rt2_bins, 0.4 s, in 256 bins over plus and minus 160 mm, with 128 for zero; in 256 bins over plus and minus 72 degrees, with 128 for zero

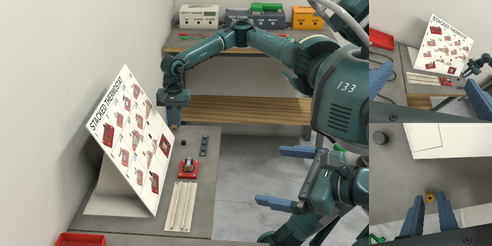R 438 -427 29, 0 0 -100, 93 -37 0, 20. L 414 292 269, 60 -77 -23, -67 -64 37, 110. Base. Camera 757 943 754, -22 -86 -46, -96 26 -2

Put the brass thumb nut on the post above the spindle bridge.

0 128 128 121 128 128 128 209 128 128 128 128 128 128 0 128 128 128
